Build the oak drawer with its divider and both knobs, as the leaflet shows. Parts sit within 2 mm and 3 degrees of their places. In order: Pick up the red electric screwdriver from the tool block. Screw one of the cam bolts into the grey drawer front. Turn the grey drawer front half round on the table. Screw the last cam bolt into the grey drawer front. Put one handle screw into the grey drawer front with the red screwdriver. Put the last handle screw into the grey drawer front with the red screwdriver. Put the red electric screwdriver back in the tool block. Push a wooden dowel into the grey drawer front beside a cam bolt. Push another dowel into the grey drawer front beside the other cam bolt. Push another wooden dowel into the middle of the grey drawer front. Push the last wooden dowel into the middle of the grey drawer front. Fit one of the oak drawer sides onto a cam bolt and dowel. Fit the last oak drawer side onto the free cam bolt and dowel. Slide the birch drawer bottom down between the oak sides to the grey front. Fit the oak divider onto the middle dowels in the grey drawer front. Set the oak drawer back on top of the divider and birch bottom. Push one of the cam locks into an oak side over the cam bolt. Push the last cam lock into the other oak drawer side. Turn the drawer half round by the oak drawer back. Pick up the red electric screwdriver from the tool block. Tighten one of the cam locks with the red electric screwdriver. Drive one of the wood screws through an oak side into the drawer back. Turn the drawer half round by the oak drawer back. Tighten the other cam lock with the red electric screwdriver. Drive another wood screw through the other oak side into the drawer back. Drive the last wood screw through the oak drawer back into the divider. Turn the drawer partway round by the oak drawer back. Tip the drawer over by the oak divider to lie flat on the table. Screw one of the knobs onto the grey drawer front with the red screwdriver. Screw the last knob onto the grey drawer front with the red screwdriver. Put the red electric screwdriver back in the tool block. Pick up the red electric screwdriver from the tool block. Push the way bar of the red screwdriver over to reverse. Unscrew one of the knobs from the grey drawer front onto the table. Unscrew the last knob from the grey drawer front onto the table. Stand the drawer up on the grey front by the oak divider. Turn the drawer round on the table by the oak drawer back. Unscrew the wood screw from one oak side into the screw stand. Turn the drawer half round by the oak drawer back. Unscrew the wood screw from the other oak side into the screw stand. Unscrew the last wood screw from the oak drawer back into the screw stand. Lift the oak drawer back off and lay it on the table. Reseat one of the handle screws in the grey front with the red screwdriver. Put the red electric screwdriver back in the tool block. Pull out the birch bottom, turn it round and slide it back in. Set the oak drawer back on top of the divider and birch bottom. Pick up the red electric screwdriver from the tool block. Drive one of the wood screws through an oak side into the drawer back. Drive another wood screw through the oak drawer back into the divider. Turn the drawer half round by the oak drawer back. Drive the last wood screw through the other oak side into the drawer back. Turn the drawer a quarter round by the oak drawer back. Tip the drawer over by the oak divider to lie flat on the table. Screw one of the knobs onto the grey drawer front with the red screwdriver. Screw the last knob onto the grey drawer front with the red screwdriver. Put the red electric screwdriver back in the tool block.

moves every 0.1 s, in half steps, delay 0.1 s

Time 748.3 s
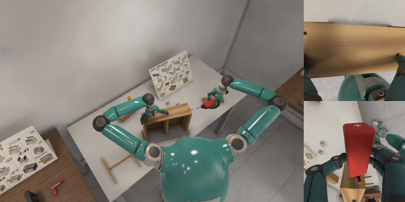C554 R598784451476597495532503405034t500479642i512530648m488530648e668723406 L499786424516599505596483524126t500593634i512407634m488407634e424732382

hold
R477496493 Li500515509m500515509
Li500515509
Lt500497501i500516509m500515509
